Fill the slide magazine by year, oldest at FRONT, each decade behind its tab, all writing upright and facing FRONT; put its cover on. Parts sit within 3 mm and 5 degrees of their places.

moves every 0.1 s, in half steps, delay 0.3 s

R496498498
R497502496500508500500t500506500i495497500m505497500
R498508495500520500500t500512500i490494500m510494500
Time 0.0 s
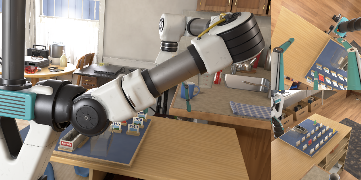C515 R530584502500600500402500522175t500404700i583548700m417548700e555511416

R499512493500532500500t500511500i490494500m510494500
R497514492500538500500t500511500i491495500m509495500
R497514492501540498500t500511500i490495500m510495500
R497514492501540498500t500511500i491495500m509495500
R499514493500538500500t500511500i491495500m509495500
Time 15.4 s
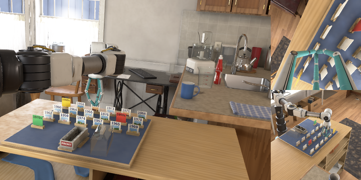C515 R454623614500600500477500403000t500494699i504504699m496504699e478550527

R487446399
R485476373499500502500
R483490363
R481496359499500506500
R482498357501500507500
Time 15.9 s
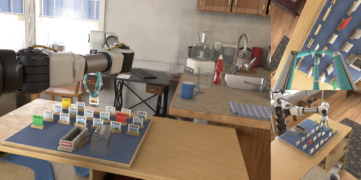C515 R453610604501600501477501403000t500494699i504504699m496504699e486546522

R482498357500500509500
R482498357500500509500i485488492m515488492
R481500359499500511500
R483500360499498511500e558498406
R483500358499498511500e551498402
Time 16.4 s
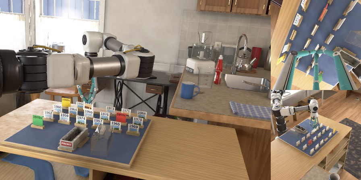C515 R450609572497600503477502403000t500494699i504504699m496504699e507546500

R483500360500498509500e546500402
R481498359498500508500
R480498361499500506500
R482498362
R482500366
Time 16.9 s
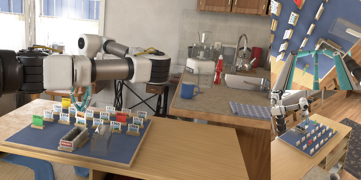C515 R447610547491600504478502403000t500493699i504504699m496504699e516545484

R484504379e521500416
R486510398e514502430
R489518429e509502448
R493524458e506502467
R496522482
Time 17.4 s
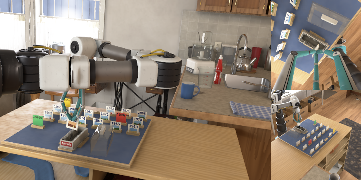C515 R443611518489599504478502403000t500493699i504504699m496504699e523544463

R497514494
R499506497
R499502497
hold
hold
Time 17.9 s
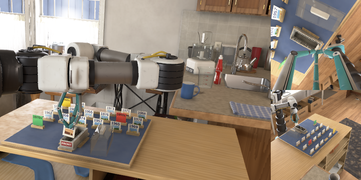C515 R442615513489599503478501403000t500493699i504504699m496504699e523544460

hold
hold
hold
R497498501
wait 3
Ri486487492m514488492
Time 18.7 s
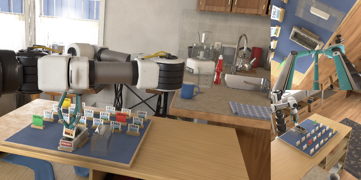C515 R443615513489599503478501403000t500493699i504504699m496504699e523544460

hold
R496498498
hold
R496502495502500501500
R495504493504500502500
R495508493
R496510495
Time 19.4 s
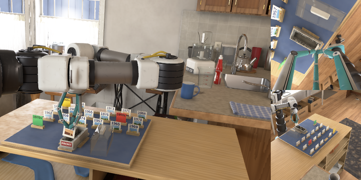C515 R442615513489599503478501403000t500493699i504504699m496504699e523544460

R499510497
R504506497
R505504496501500498500
R499506497500500496500
R494510499497500492500
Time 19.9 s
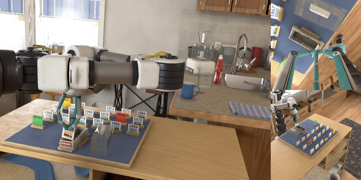C515 R442617512488599505478502403000t500493699i504504699m496504699e524544458

R490512502497500489500i484490492m516490492
R490512502498500487500
R489510499498500487500
R489510499498500490500
R490510502498500490500
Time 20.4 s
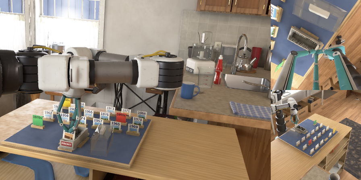C515 R442619512491600504478502403000t500493699i504504699m496504699e523543462

R491510500
hold
R496502498499500497500
hold
hold
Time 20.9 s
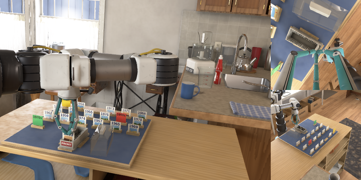C515 R441622512499600503478502402000t500493699i504504699m496504699e521543471

hold
Rt500514495i485490493m515490493
Rt500507498i493495497m507495497
Rt500499500i500500501m500500501
Ri501500500m499500500
Rt500499499i501500499m499500499
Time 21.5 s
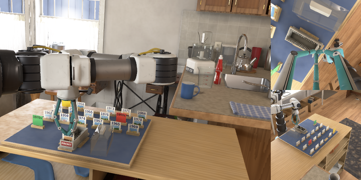C515 R441622512500600502478502402000t500493699i504504699m496504699e520543472

Rt500499499i502501499m498501499
Rt500497500i503501500m497501500
Rt500492500i508504500m492504500
Ri507503500m493503500
Rt500496500
hold
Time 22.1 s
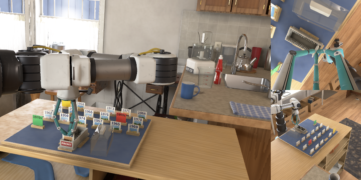C515 R441622512500600502478502402007t500490699i507506699m493506699e520543472

R498494499
R498488499
R499480511
R502474530
R504478561
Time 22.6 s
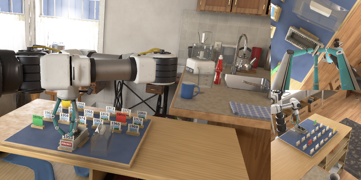C515 R441622513500600502478502402021t500483699i514509699m486509699e520543472

R508486592
R511494614
R514496625
R514498629500500500500
R514498629
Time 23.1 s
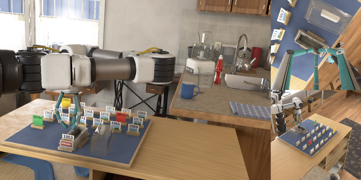C515 R442618523500600502478502402021t500483699i514509699m486509699e519543476

R514498629
R514498629
R515498627501500498500
R513498626
R513498626
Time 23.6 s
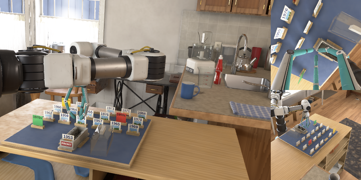C515 R445619551499600500478500402021t500483699i514509699m486509699e513545490

R512498624
R513500615500502500500
R511502600e453504557
R508510576
R505514550
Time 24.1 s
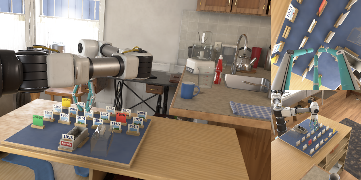C515 R448619580500600499478499402021t500483699i514509699m486509699e501548508

R503514524
R503510508
R499504502
hold
R497498496
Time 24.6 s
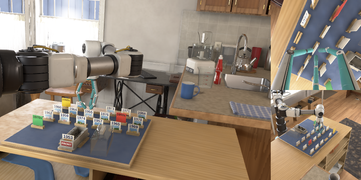C515 R449622591500600499477499403021t500483699i514509699m486509699e495548514

hold
hold
hold
hold
hold
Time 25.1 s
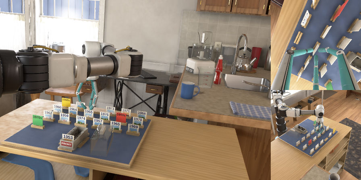C515 R449622592500600500477500403021t500483699i514509699m486509699e494548514

R500496496
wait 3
R500506496t500503500i499498500m502498500
R501516494503500499500t500505500i497498500m503497500
R501520494m503498500
R500516496t500505500i497498500m504498500
Rt500505500i497498500m504498500
Rt500505500
Rt500505500i497498500m504498500
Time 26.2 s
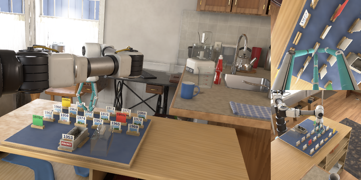C515 R449625591500600501477501403013t500488699i511507699m489506699e495549514

Rt500499500m499500500
Ri497498501
R499494497i496497500
R500478496i496497500
R498454495t500503499i497498499m502499499
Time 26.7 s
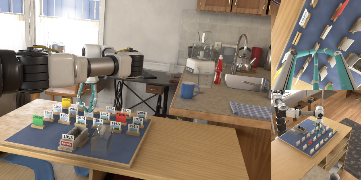C515 R449626591500600501477501403006t500491700i508505699m492505699e495549514

R498424486t500509497i493495496m509495497
R497404471t500514495i487491493m515491494
R492418437t500514494i486490492m514491493
R490446402499500502500i485489493m514491494
R488476376500500504500t500513495i486489493m514491494
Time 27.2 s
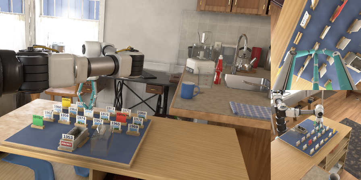C515 R449620591500600501477501403002t500491699i504504699m493504698e496548513

R489490366499500506500
R490496364500500509500
R488498363499500511500
R487498365501500512500
R488498363501500512500e550498400
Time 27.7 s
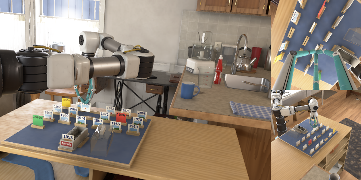C515 R448610570498600502477501403000t500493698i504503699m495504698e508546499

R488498363501500512500e545502397
R488498363500498509500e540504397
R487498365501498507500e532502399
R485500368e527500404
R487504383498500504500e519500415
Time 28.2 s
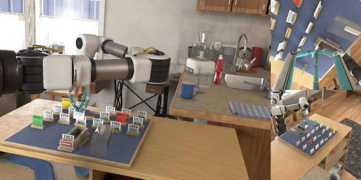C515 R446610545492600503477501403000t500493698i504503699m495504698e517545482

R488510401e515498429
R492518433e508498450
R493524461i486488493e505502469
R498522483e503502481
R498514495
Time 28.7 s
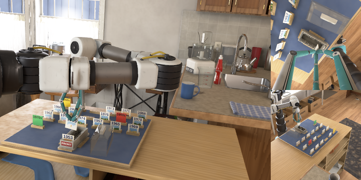C515 R443611518488599504478501402000t500493698i504503699m495504698e523545462

R499506497
hold
hold
hold
hold
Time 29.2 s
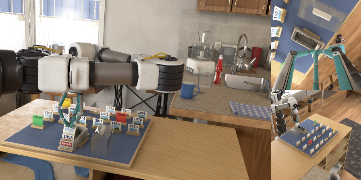C515 R443615514488599503478500402000t500493698i504503699m495504698e523545460

hold
R497498501
hold
Ri487487493
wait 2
R497500496500502500500
R497504494501504498500
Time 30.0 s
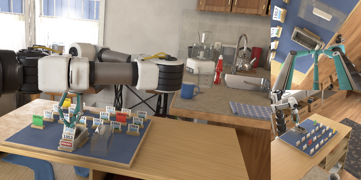C515 R443615515488599503478500402000t500492699i504503699m495504698e523545461

R497508492501506498500
R497510492
R500510496
R505508496
R506506497
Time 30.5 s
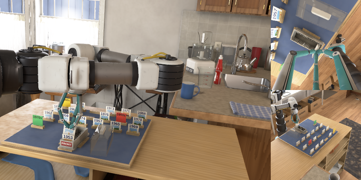C515 R443616514489599504475501403000t500492699i504503699m496504698e523545460

R502506496499500497500
R496508498498500495500
R491510500497500492500
R490510502497500489500
R490510502498500487500
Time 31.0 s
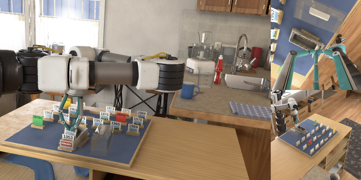C515 R444618514489599503475501403000t500492699i504503699m496504698e524545459

R490510502498500487500
R488512501498500490500
R491512500498500490500
R492510498
hold
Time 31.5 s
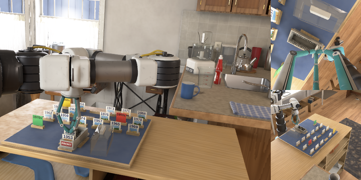C515 R443621514497600501475501403000t500492699i504503699m496504698e522544468

hold
hold
Rt500510497i490490495m510494496
Rt500503499i497497499m503498499
Rt500499500i501500500m499500500
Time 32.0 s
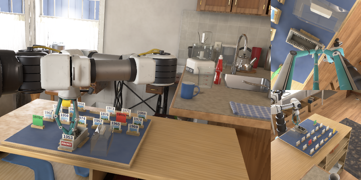C515 R442622514500600501475501403000t500492699i504503699m496504698e520544473

Ri501501500m499501500
Rt500499500i502501500m499501500
Rt500498500i502501500m498501500
Rt500495500i507504500m495502500
Rt500494500i510505501m494503501
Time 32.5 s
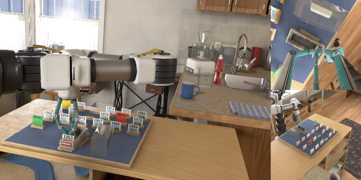C515 R442622514500600501475501403003t500490699i505504699m494505698e520544473

Rt500496500i511505501m495503501
Ri508504501m496502501
Ri506503500
R499492497m497501500
R500486500i502500501m497501501
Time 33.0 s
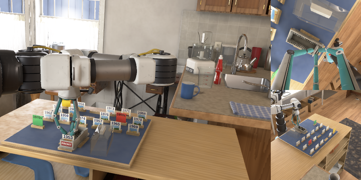C515 R442622514500600501475501403021t500483699i516509699m487508699e520544473

R508476515i497498500
R516474535i495498500m501500500
R529480565i496498500
R540488588e495508513
R549496605500498500500
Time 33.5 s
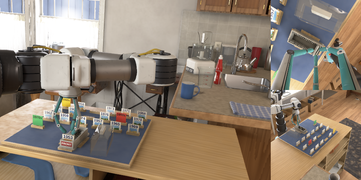C515 R443620516500600501475501403023t500483699i517509699m484509700e520544473

R553498611
R555500612500496500500
R553498611
R552498608
R549500605503498499500
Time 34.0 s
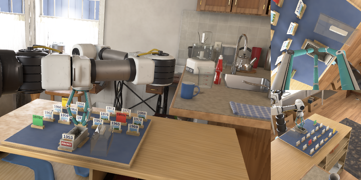C515 R451619535500600500476500403021t500483699i515508700m485509699e519545476

R544502593
R538506578
R526512554
R516516533
R508514515
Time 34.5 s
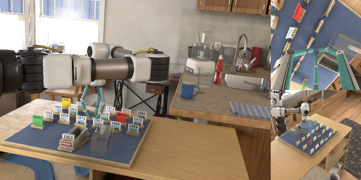C515 R462619557499600500478499403021t500483699i515508700m485509699e516545485

R503508504
hold
R499500497
hold
hold
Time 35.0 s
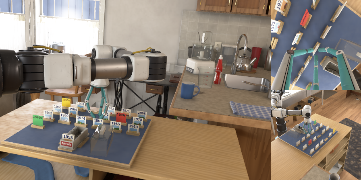C515 R465622564500600500478500403021t500483699i515508700m485509699e514545489

hold
hold
hold
R498496495
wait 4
R500506496498500499500t500504500i495498500m504497500
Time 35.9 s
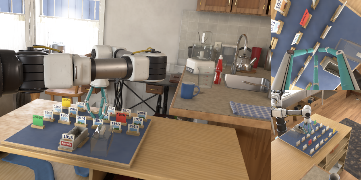C515 R464622563500600501478501403021t500483699i515508700m485509699e514545488

R500514496
R500518496t500504500i495497500m504497500
R500514496t500504500i496497500m504498500
R500508496t500504500i496497500m504498500
Rt500504500i495497500m504498500
Rt500499500i495497500m504497500
Rt500501500i499499500m501499500
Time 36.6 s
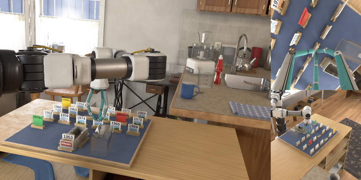C515 R465625563500600500478500403007t500490699i508505700m491505700e514545489

Rt500507498i494496497m506496497
R499492497t500512496i487492493m513493494
R499474497t500514495i483489491m517490492
R497448494t500513495
R490418479t500514495m516490492e505502491
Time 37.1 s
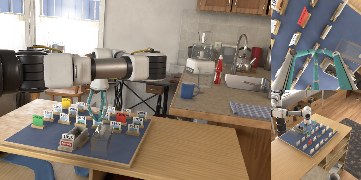C515 R465626563500600500478500403001t500491699i505503700m495503699e514545489

R481404459e510504480
R466422426500500504500e518502462
R453454395502500510500e529504436
R444482374502500513500
R440494365503500515500
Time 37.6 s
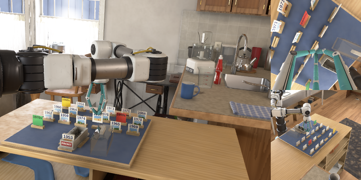C515 R464615561500600500478500403000t500492699i504503699m496503699e515545487

R438498364502500514500
R439500367500500513500
R445502377500500509500
R450506393e513504444
R463516424e508506463
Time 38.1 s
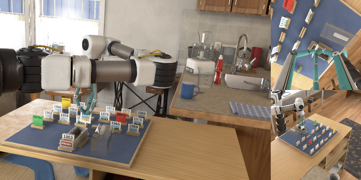C515 R451610534492600503478501403000t500492699i504503699m496503699e521545469

R477524454
R490522479
R496514491
R497506496
hold
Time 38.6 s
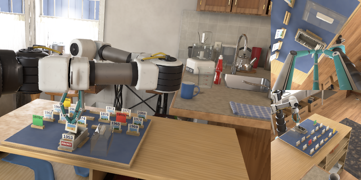C515 R443613517489599503478501403000t500492699i504503699m496503699e523546462

R498500499
hold
hold
hold
hold
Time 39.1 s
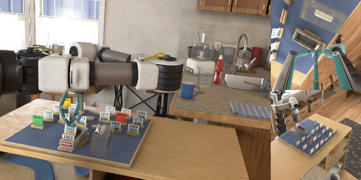C515 R443614516488599502478500403000t500492699i504503699m496503699e523545462

hold
R498498499
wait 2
R496500498
R496504495502500501500
R495508493
R497510494
R498512495502500501500
R504510497
R506506497
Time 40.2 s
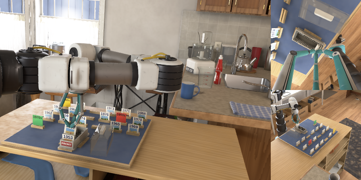C515 R443616516488599503478500403000t500492699i504503699m496503699e523545461

R504504497501500498500
R498506499498500495500
R493510501497500492500
R490510502497500489500
R490510502497500489500
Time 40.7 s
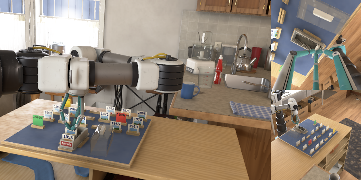C515 R444618516488599504478501403000t500492699i504503699m496503699e523545460

R489510499497500489500
R489512499498500490500
R491512500498500490500
R493510501
R494506499
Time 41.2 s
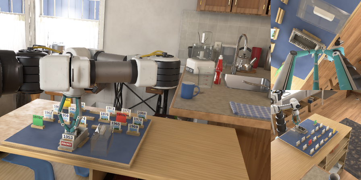C515 R443620516495600501478500403000t500492699i504503699m496503699e522544467

hold
R497498496501500498500
hold
R498498499
hold
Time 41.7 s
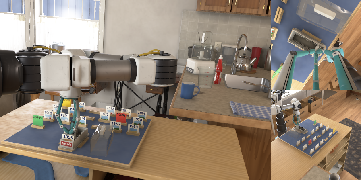C515 R442622516499600501478500403000t500492699i504503699m496503699e520544473

hold
hold
Rt500509497i489493495m511494495
Rt500502499i497498499m503498499
Rt500499500i501500500m499500500
